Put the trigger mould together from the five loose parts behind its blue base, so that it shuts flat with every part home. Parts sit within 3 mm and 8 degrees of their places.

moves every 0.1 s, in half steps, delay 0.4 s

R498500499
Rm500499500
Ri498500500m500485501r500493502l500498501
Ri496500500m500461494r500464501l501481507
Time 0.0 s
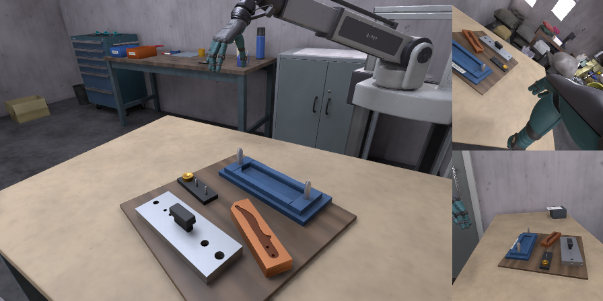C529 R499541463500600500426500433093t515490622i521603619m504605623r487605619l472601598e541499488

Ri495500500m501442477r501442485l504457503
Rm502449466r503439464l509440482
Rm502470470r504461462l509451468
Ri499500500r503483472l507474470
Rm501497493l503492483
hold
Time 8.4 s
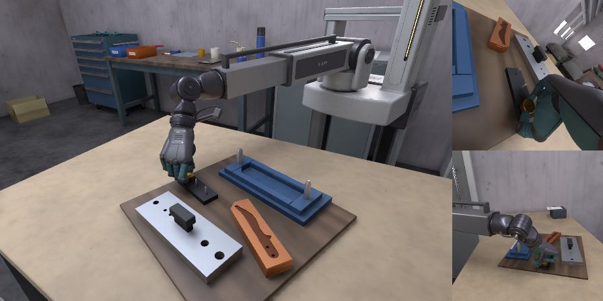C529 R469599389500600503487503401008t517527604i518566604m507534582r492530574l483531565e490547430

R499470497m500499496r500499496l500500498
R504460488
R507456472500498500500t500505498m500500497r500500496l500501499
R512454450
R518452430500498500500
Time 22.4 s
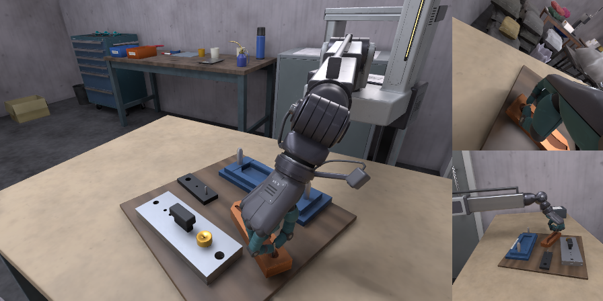C529 R515593328508600505415510448000t518537604i519556603m507533576r492529569l483531561e543540366

Rm500501505r499501503l500500505
Rr499501503
Rm500501503r500501503
Rm500501502r500501503l500501503
Rm500501502
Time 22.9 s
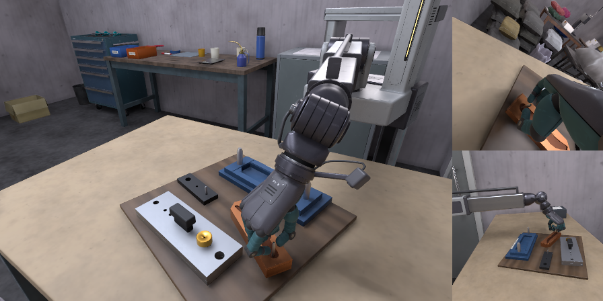C529 R515593328508600505415510448000t518532604i518562604m507533581r492530572l483531564e543540366

Rm500502501
Rl500501502
R497488501m499501501
R497470501
R494464508
R485472519
R472482537t500498500i500501500
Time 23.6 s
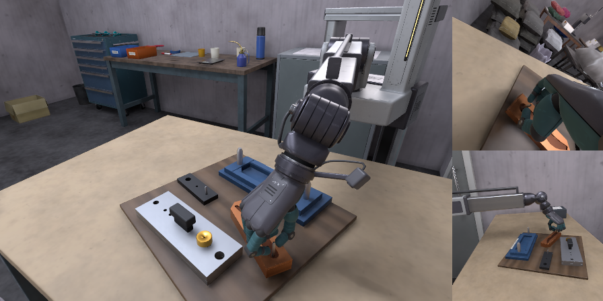C529 R515593328508600505415510448001t517534604i518562604m507536586r491532578l482531569e543540366

R457488557499500502500
R449492573
R443494581499498502500
R439494583
R438496585499500502500
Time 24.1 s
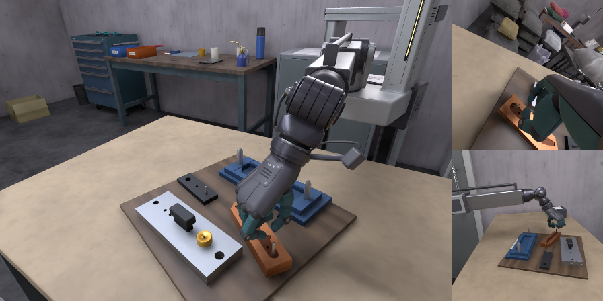C529 R512587332508600505415510448001t517533604i518563604m506536587r491532579l482532570e541534370

R438500585499500502500
R438502585
R443504581499500502500
R451506569
R462510552
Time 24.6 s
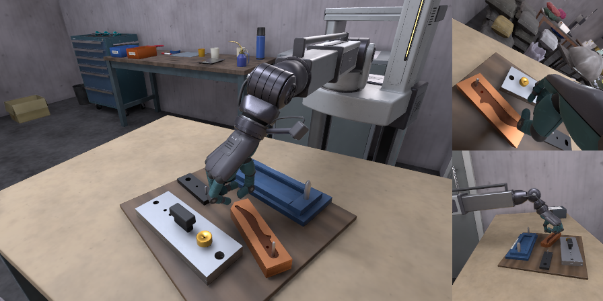C529 R497585352507600504416508447003t518532604i519563604m506536587r491532579l482532570e530534389

R475512535
R486508518
R494504508
hold
hold
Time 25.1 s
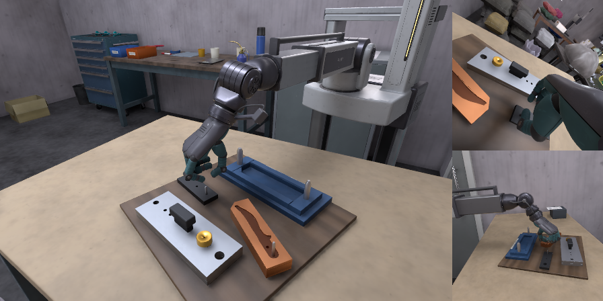C529 R484586372506600503416506446003t518532604i519563604m506536587r491532579l482532570e519535407

R498500499
hold
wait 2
R498514499501498503500
R498528499
R498534499
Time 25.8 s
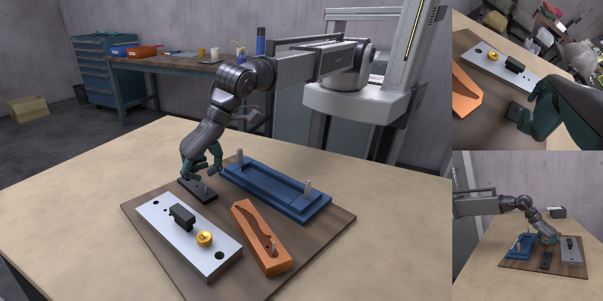C529 R482588374506600503416507447003t518532604i519563604m506536587r491532579l482532570e518536409

R499532502t500502500i500499500
R499528502t500505500i500496499
R497522501
R498512499i500496499
Rt500502500i501496500
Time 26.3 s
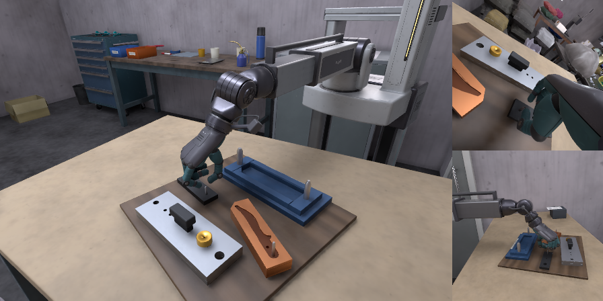C529 R482593374505600504416506446003t518532604i519563604m506536587r491532579l482532570e519540409

Ri501496500
Rt500502500i501496499
Rt500503500i500496499
Rt500499499i500499499
Rt500502498i500497498m501499497r500499497l500500498
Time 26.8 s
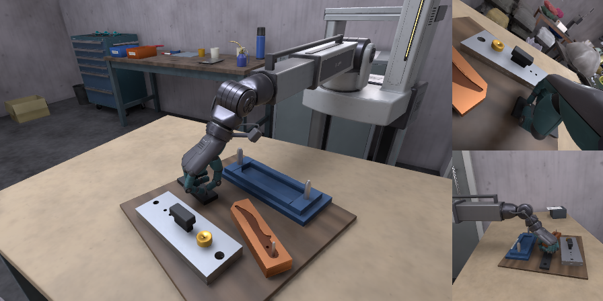C529 R482597374504600504416506446000t518537604i519558604m506536587r491532579l482532570e519544409

Rm501498496r500499496l501499497
Rm501498496r500499496l501499496
Rt501503499m500498496r500499496l502499496
Ri501497499m500498496r500499496l501500497
Rm500499496r500499496l501500497
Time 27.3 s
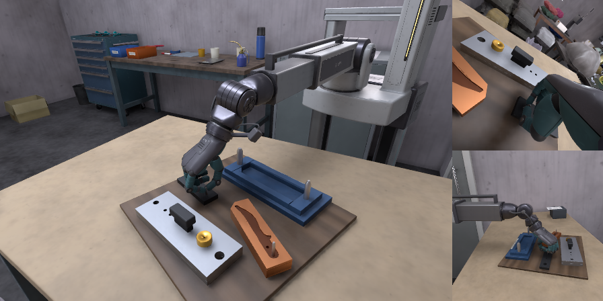C529 R482597374504600504416506446000t517538604i519555603m506535585r491531577l482532569e519544409

Rm500499497r500499496
R497492501
R499486502t500503498m500500497r500500496l500500499
R499480502
R501476498
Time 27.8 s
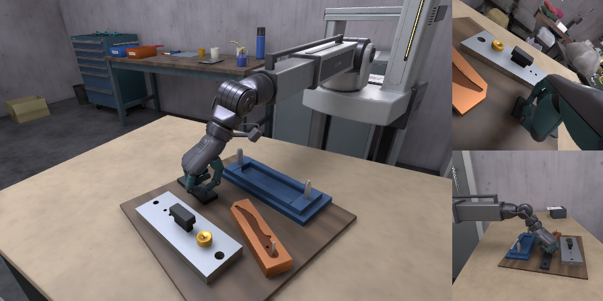C529 R482597374504600504416506446000t518538604i520555603m507533579r492530572l483531563e519544409

R509476487
R519478472
R535480450500502500500
R549480431
R560480418
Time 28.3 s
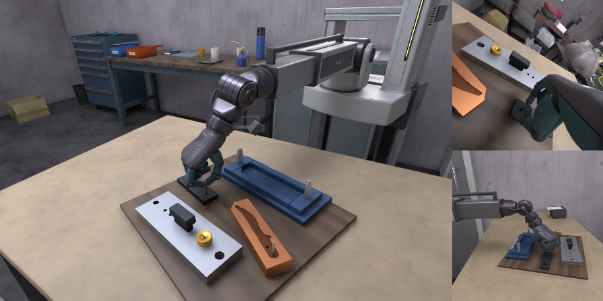C529 R483592373504600503416506446000t517538604i520555603m507533576r492530569l483531561e519541409

R563482413
R564484411
R564486411498502499500
R560488418
R552492430
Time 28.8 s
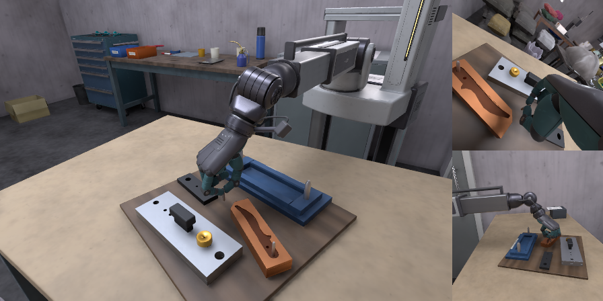C529 R495587357504600504416506447000t517538604i520555603m507533576r492530569l483531561e528536396

R537498449
R524502467
R510502485
hold
R497500501
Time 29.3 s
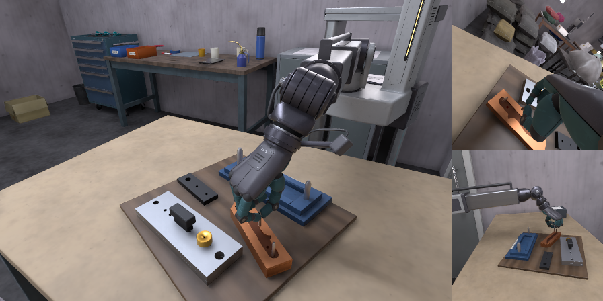C529 R511584335504600503415505448000t517538604i520555603m507533576r492530569l483531561e541533375

hold
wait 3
R497514501499500497500
R497530501
R497534501
R497528501
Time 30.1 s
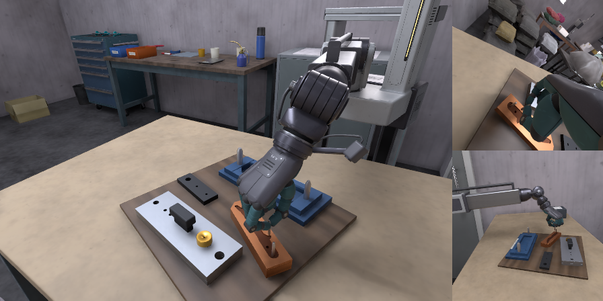C529 R513585332505600503415505447000t517538604i520555603m507533576r492530569l483531561e544534371

R497514501
hold
R499500502
hold
hold
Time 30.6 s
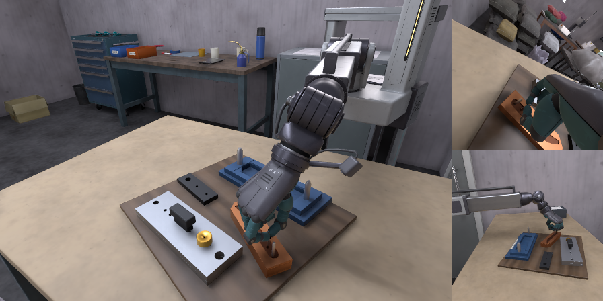C529 R513591332506600503415506447000t517538604i520555603m507533576r492530569l483531561e543539371

R497502501498500499500
R498506499
R498508499
R499508502
hold
Rt502502499r500500498
hold
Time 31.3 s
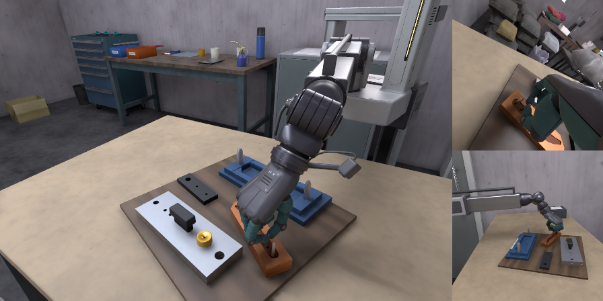C529 R513592332506600502415506447000t517538604i520555603m507533576r492530569l483531561e543540371

R498502499
Rt500502499i500498499
Rt500501500i500499500r500500499
R497500501t499500500i500501500r500500501
Rt499499500r500500501
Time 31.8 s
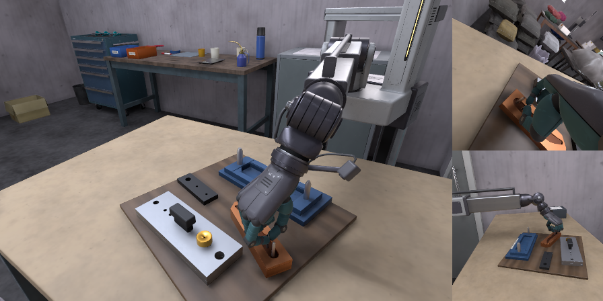C529 R513593332506600502415506447000t518538603i520554603m507533576r492530569l483531561e543541371

Rt500498500i500501500r499500500
Ri500501500r500500499
Rt500496500i500503501
Rt500495500i499506501m500501503r500500502l500500502
Rt500497500m500502507r500500504
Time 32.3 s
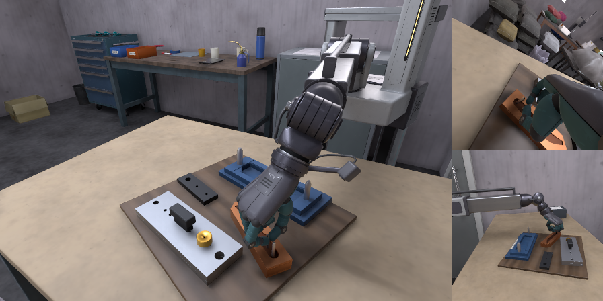C529 R513593332506600502415506447000t518538604i520556603m507533576r492530570l483531561e543541371

Rt499500500m499502508r500500505l500500502
Ri499501500m499502507r500500504l500501502
Rr499502504l500502507
Rm500501503r499502503
hold
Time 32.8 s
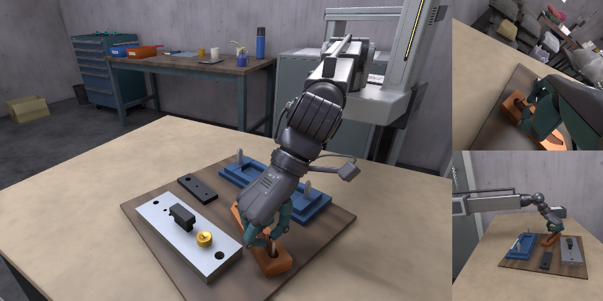C529 R513593332506600502415506447000t518533604i519561604m507534579r492530571l482530563e543541371

Rm500501501r500500501
hold
Rl500500501
R499496502
R499486502
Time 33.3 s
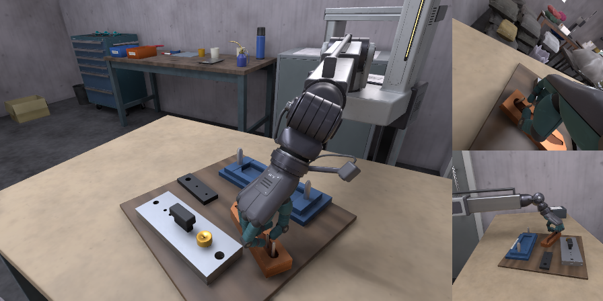C529 R513593332506600502415506447000t517534604i518562604m506536586r491531578l482532570e543541371

R497476501
R497470501
R497472501
R499484502
R499494502
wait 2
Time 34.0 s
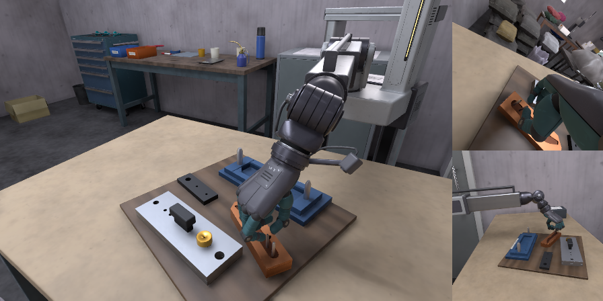C529 R513589332506600502415506447000t517534604i518562604m506536586r491531579l482532570e543537371

R497500501
Rt501496505i499505506m500502504
Rt501486512i498518514m499512519
Rt501471517i502531515m498539534
Rt500466513i503534508m499560531
Rt498471507i504521502m501551518
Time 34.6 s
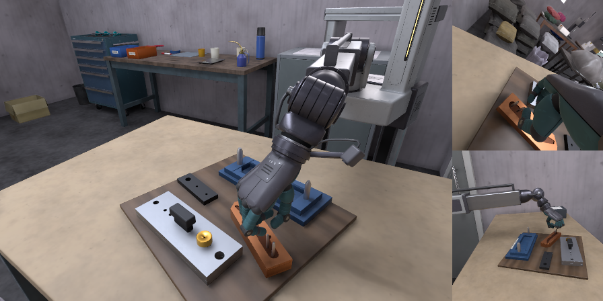C529 R513587332506600502415506447000t517534604i518562605m506536587r491531579l482532570e543536371

Rt497483501i505511499m502533503
Rt498492500i504504499m502515499
Rt498497499
R498498504500502500500t499502500i501499501m500499500
R494496512499506502500t500507500i500495502m500493500
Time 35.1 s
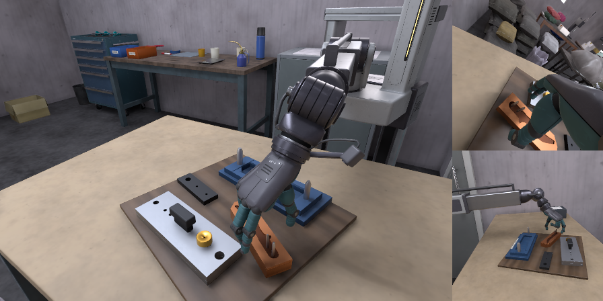C529 R513587332506600502415506447088t517495622i521600620m505595624r491531579l482532570e543536371

R489492526498512504500t500509500i500492502m500490500
R486490540497520505500t500511500i500490503m500489500
R484492548498522508500t500511500i500490502m500489500
R487500538499518506500t500505500i500492502m500496500
R491508522500512504500t500503500i500494501m500496500
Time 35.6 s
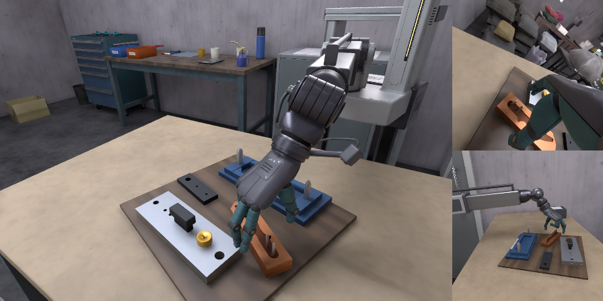C529 R512586333505600501414505450090t515495622i524600620m507600623r491531579l482532570e543535372

R495508511t500502500m500497500
R496504503500502500500
R497500501t500503500
Rt500506500i499499500m500496499r500500498
Rt500499500i500503500m500499500r500500499
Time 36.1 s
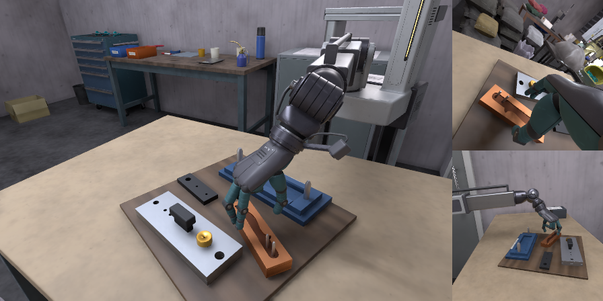C529 R510586342500600499407500464067t515506622i524587623m507589623r491531579l482532570e545536379

Rt499500500i500502500
Rt500498500i500500499m500502500
Ri500499500
R497502501i500499500
R497514501
R497524501502498501500t500502500i500498500m500498500
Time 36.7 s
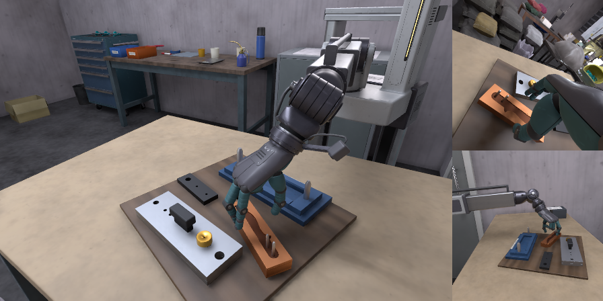C529 R509586342500600499407500464063t515509622i524588623m506585623r491531578l482532570e545537379

R497528501t500505500i500496500m500495500
R497526501i500496500
R497522501i500496500m500495500
R499520502t500502500i500496500m500495500
Ri500496500m500495500
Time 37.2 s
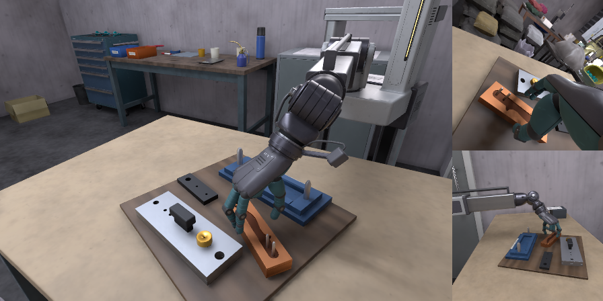C529 R509590342500600500407500463061t515509622i524585623m507586623r491531578l482532570e545539379

Rt500502500i500496500m500495500
Rt500503500i500496500m500501500
R497500501t500503500i500495500m500501500
Rt500500499i500499500m500499500
Rt500511498i499494500m500492499r500499498l501500499
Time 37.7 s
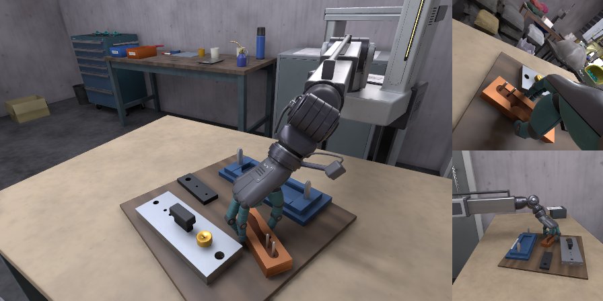C529 R509595342500600500407500463049t515515622i524579623m506578623r491531578l482532570e546544379

Rt501523495i499489499m499487497r500499496l501499497
Rt502530491i499485497m499484495l502499496
Rr500499496l502499496
Rt503531490i499483497m500483495r500499496l502500496
Rr500499496l501499496
R500494500r500499496l501499496
R499486502r500499496l500499496
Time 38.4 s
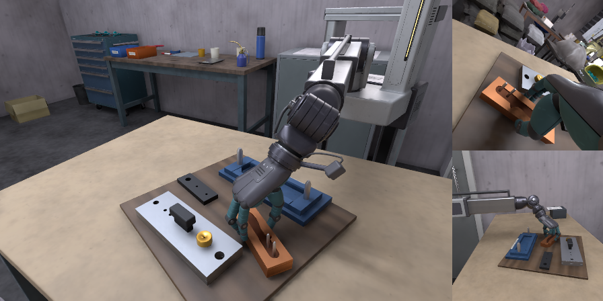C529 R509595342500600500407500463044t515517622i524576623m506576623r491531575l483531566e545544379

R501476507500498500500
R502466517500496500500r500499496
R508454533498492499500r500499496l500501499
R513438549498488499500
R517428563500484500500r500500496l500501499
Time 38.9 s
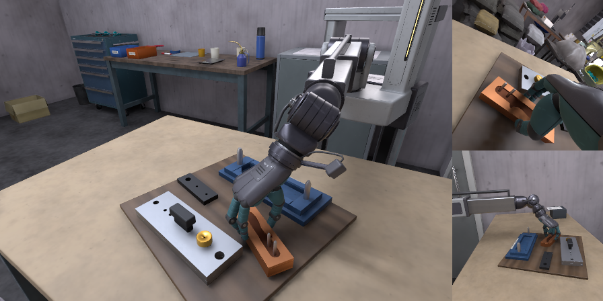C529 R509593342500600500407500463044t516517622i524575623m507576623r492529570l484530560e546543379

R519428573500480500500
R521434581501478498500
R524444584501478498500
R522462583500478500500
R519482577500480500500
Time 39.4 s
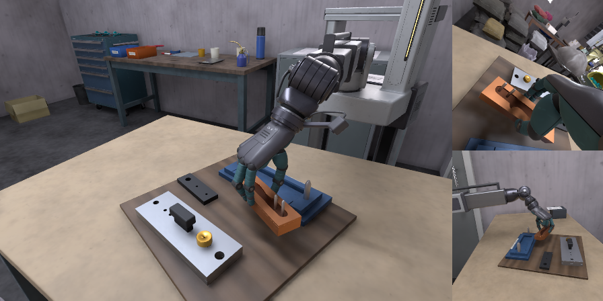C529 R513579354500600500412500453044t516517622i524575623m507576623r492528566l483531557e548532390

R516510565501484498500
R512538551501488498500
R508558536500490500500
R504562522
R500552509
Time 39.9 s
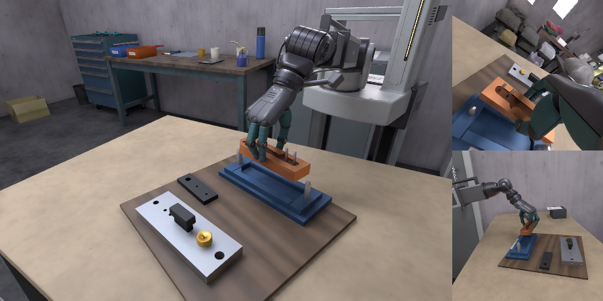C529 R519570375500600500422499437044t515517622i524575623m507576623r492528565l483531557e552523415

R498536504
R497516501
hold
hold
R499496502
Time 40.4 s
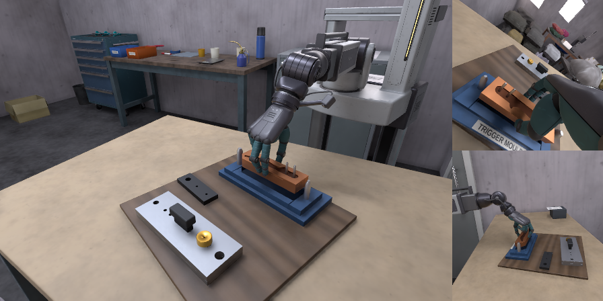C529 R521584381500600500426500433044t515517622i524575623m507576623r492528565l483531557e553535424

hold
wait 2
R497502501503500499500t504531490i498483497r500501498l501500500
R498508499
R498512499
R499512502
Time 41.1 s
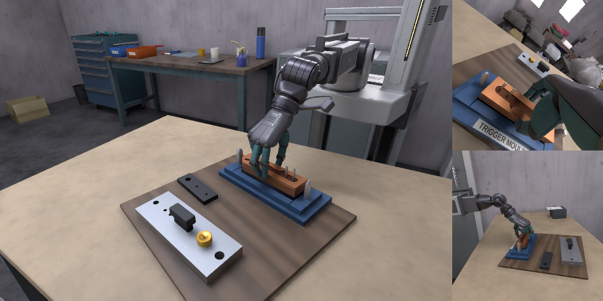C529 R521586382500600500426500433044t515517622i524575623m507576623r492528565l483531557e553537424

R499512502
R499512502
hold
hold
R497500501t502524494i498487498m499487497
